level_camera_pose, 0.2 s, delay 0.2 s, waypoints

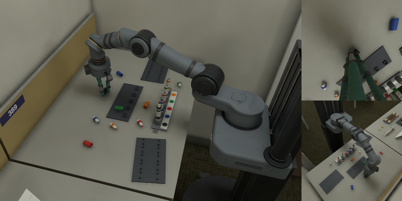R -206 929 1113, 3 99 11, 20 -12 97, 26. Base. Camera 1705, 2 66 75, 100 -3 0
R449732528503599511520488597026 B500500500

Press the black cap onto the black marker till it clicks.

R451733525508599510555488583022
